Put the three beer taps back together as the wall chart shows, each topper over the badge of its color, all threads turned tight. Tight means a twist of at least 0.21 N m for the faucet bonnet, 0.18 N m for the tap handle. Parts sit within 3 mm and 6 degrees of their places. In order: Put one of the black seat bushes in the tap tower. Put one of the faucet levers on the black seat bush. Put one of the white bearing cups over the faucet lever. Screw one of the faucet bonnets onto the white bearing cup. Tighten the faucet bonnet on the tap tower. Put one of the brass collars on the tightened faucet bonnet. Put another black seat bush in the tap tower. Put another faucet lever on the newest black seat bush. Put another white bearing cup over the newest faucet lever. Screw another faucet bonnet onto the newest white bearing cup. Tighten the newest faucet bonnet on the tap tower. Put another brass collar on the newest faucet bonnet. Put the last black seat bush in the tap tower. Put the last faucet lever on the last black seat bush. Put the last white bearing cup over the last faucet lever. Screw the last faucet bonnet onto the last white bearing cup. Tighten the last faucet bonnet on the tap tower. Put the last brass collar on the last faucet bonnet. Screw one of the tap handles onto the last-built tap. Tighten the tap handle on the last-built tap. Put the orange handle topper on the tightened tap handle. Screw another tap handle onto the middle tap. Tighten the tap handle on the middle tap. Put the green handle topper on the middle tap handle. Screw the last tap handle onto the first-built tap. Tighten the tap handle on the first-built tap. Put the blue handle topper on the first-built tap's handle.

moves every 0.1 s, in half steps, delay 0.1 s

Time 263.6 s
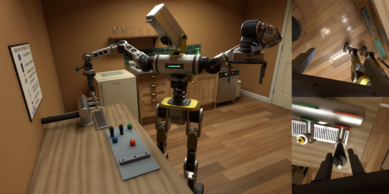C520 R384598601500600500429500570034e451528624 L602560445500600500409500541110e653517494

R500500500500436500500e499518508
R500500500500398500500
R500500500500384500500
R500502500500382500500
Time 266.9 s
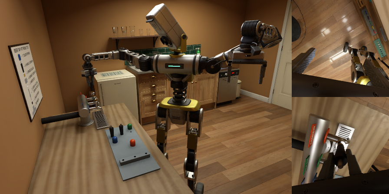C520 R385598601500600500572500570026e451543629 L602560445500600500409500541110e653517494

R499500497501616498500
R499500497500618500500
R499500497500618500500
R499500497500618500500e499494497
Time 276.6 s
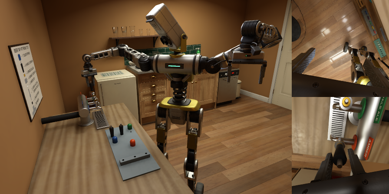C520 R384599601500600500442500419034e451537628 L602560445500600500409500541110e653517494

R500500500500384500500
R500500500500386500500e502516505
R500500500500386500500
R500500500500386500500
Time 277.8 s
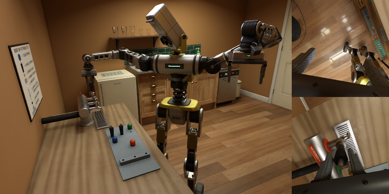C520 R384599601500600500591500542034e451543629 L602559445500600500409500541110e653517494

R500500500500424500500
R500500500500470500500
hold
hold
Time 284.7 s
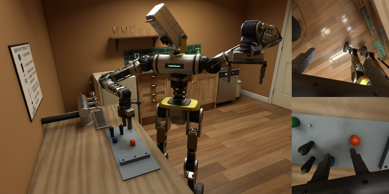C520 R465637491500600501563501423043e427580552 L602560445500600500409500541110e653517494

R521526473
R508514490
R501504496
hold
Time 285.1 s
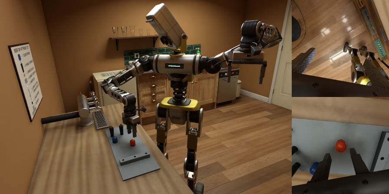C520 R471643484500600500563500423043e432585544 L602560445500600500409500541110e653517494

hold
R500520500
R500540500
R500554500
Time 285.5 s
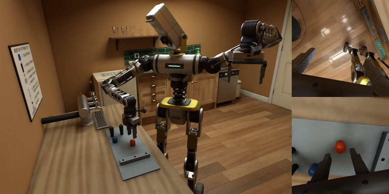C520 R471648484500600500563500423043e433586544 L602560445500600500409500541110e653517494

R500556500
R500550500
R500538500
R499522502
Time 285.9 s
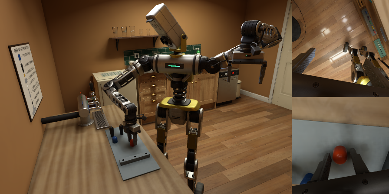C520 R471658483500600500563500423043e435590545 L602560445500600500409500541110e653517494

hold
hold
hold
R500498500500500500460
R501498498500500500460
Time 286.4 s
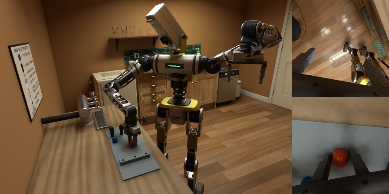C520 R471659484500600500563500423042e435591545 L602560445500600500409500541110e653517494

R501500498500500500460
R500500500500500500490
R500500500500500500490
R500500500500500500490
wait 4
R497486503500482500500
R492470510500466500500
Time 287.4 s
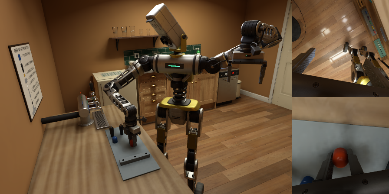C520 R471659484500600500565500424030e435590545 L602560445500600500409500541110e653517494

R479450528500462500500
R465434549500462500500
R452424565500462500500
R445424578503462499500
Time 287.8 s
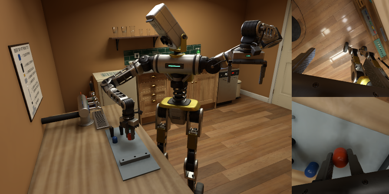C520 R465646491500600499584500446030e427581555 L602560445500600500409500541110e653517494

R440426582503462499500
R439428584500462500500
R439430584500462500500
R438434586502462501500
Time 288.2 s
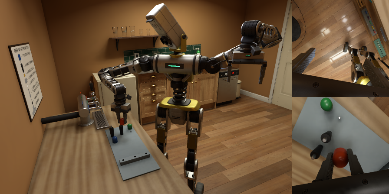C520 R452630510500600499596500473030e422566578 L602560445500600500409500541110e653517494

R436436587502462501500
R436436587500460500500
R435438589500460500500
R435440589502462501500e552450601
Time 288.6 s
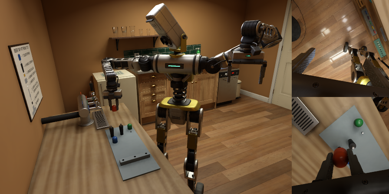C520 R438616529500600499600500502030e428550603 L602560445500600500409500541110e653517494

R433442588502462501500
R432444590503460499500
R432446592502460501500
R434448593500460500500e556484555
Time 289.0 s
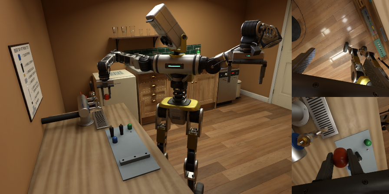C520 R425604546500600500596500527030e438544617 L602560445500600500409500541110e653517494

R434448593500460500500
R432450592502460501500
R431454594502460501500
R429456593502460501500
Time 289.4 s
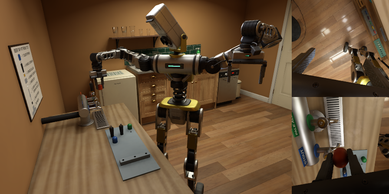C520 R410593567500600500584500554030e449541627 L602560445500600500409500541110e653517494

R428458595500462500500e510504508
R430464596500462500500e503506503
R435474589501460503500e493500495
R442482576503460503500e491486490
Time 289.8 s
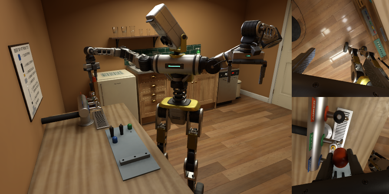C520 R392583590501600499562500578030e452541629 L602560445500600500409500541110e653517494

R459496553502460501500e495484492
R476506530502462501500e496490494
R489508513502476501500
hold
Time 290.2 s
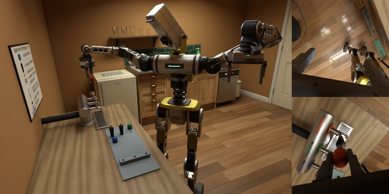C520 R385582601500600500538500592030e450539628 L602560445500600500409500541110e653517494

hold
hold
hold
R499512497
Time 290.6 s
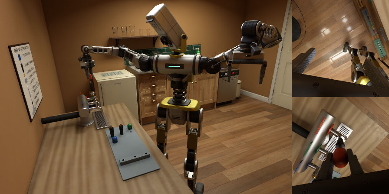C520 R385582601500600500537500593030e450539628 L602560445500600500409500541110e653517494

R498524499
R498530499
R500532500
R500528500499500502500
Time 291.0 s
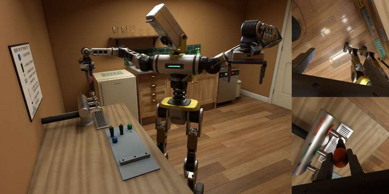C520 R384589601500600500537500593030e451540628 L602560445500600500409500541110e653517494

R500522500
R500512500
hold
hold
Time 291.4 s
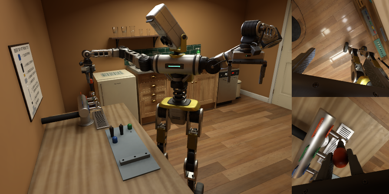C520 R384591601499600500537500593030e451540629 L602560445500600500409500541110e653517494

R500502500500500500511
hold
hold
R500500500
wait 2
R500486500500492500500
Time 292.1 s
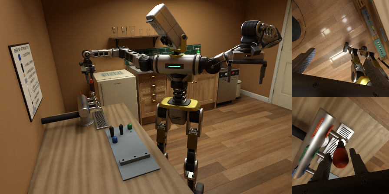C520 R384592600499600500537500593041e451540629 L602560445500600500409500541110e653517494

R501468498500484500500
R503444491501482498500
R510430474501482498500
R526448437500482500500
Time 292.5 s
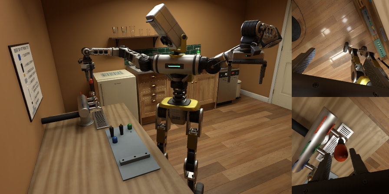C520 R385583599500600500526500596041e450538627 L602560445500600500409500541110e653517494

R542480405500482500500e496484492
R553506392500482500500e493488491
R557522393500482500500
R560536396498482499500
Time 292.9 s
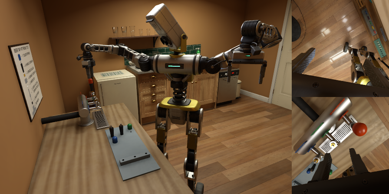C520 R395579579499600500512500599041e448536625 L602560445500600500409500541110e653517494

R563544400498482499500
R565550407500482500500
R564554409500482500497
R564558413499482497500
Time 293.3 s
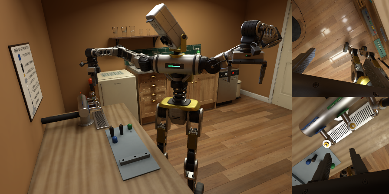C520 R409589557499600501499499600041e442538620 L602560445500600500409500541110e653517494

R565562417498482499500
R568568421498482499500
R569570423500482500500
R570572428500482500500
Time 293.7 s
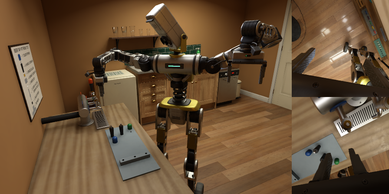C520 R424603539500600500485500599038e432545608 L602560445500600500409500541110e653517494

R568576431498482499500
R569580436498482499500
R568580438500482500500
R563574446500482500500
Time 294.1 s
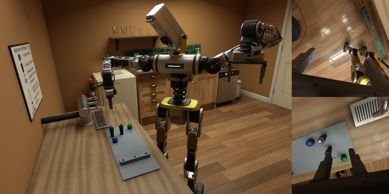C520 R439621524500600500471500596038e424559592 L602560445500600500409500541110e653517494

R555566456498484499500
R538548472498484499500
R523528485500482500500e498516471
R509512493e499506487
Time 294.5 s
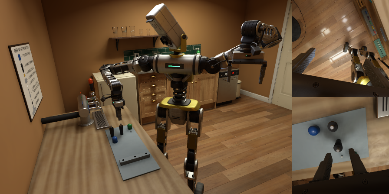C520 R450633516500600500459500591038e422568581 L602560445500600500409500541110e653517494

Re499500497
hold
hold
R500520500
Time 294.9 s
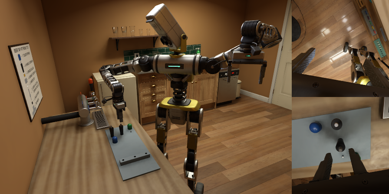C520 R450634515500600500456500590038e422568581 L602560445500600500409500541110e653517494

R500540500
R500552500
R500556500
R500550500
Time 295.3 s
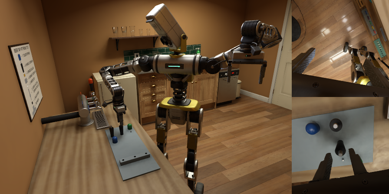C520 R450643515500600500456500590038e423572579 L602560445500600500409500541110e653517494

R500538500
R500520500
R500506500
hold
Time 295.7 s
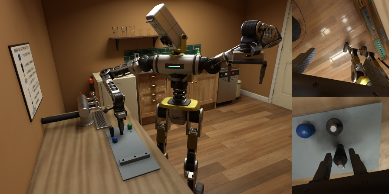C520 R450650515500600500456500590038e423574579 L602560445500600500409500541110e653517494

hold
R500500500500500500461
hold
hold
R498500499
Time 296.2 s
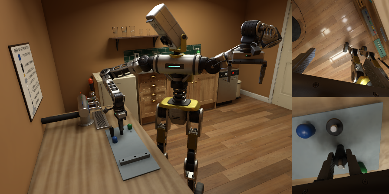C520 R450650515500600500456500590026e423574579 L602560445500600500409500541110e653517494

hold
hold
R500486500
R499468502
R495442513500502500500
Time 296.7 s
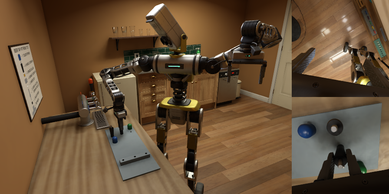C520 R450647515500600500456500590026e423572579 L602560445500600500409500541110e653517494

R490422528500504500500
R479412550500506500500
R469410567500506500500
R459414576500506500500
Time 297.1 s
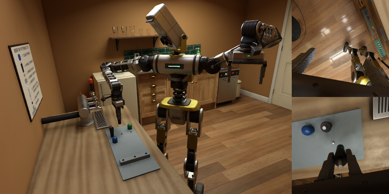C520 R445628525500600499460500592026e424558593 L602560445500600500409500541110e653517494

R453420581501508498500
R448424581501508498500
R443426579502506501500
R437430579502506501500e567450572
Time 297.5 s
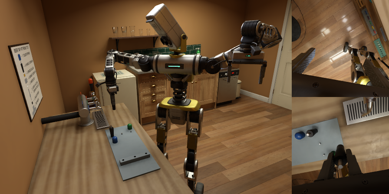C520 R434611543500600499465500594026e436540614 L602560445500600500409500541110e653517494

R431434577500506500500
R425438576500506500500
R421442575502506501500
R417446569502506501500
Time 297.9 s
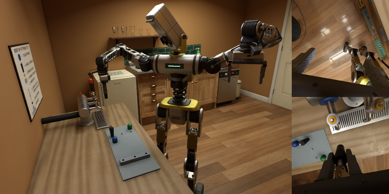C520 R418597560500600499469501595026e449533625 L602560445500600500409500541110e653517494

R414450566502506501500
R414458558502508501500
R422468548502508501500e489506494
R444480530499506502500
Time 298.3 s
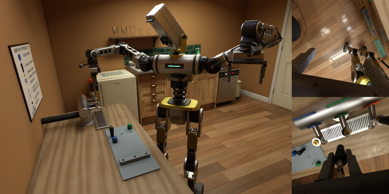C520 R399587573501600500475500597026e449533625 L602560445500600500409500541110e653517494

R466490517499506502500
R485496507
hold
hold
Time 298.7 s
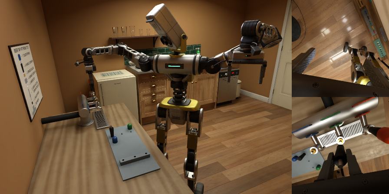C520 R395586575500600499477500597026e448533624 L602560445500600500409500541110e653517494

R500500500
R500502500
R498516499
R498530499
R500538500
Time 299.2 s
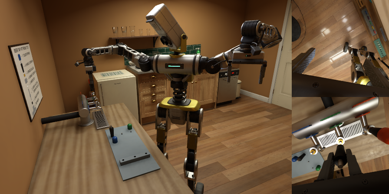C520 R394588575500600500477500597026e448533624 L602560445500600500409500541110e653517494

R500542500
R500538500
R500528500
R500516500
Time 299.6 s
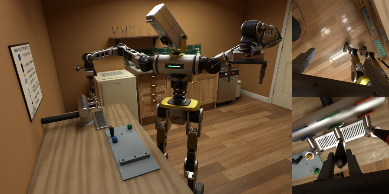C520 R394597575500600500477500597026e447534624 L602560445500600500409500541110e653517494

hold
hold
hold
R501502498500550500500
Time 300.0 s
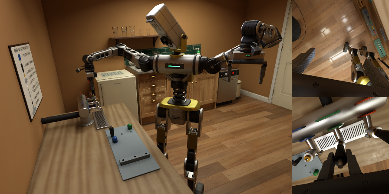C520 R394598575500600500477500597026e447534624 L602560445500600500409500541110e653517494

R500502500500600500500
R500502500500616500500e500490496
R501502498500618500500
R499502497498618499500
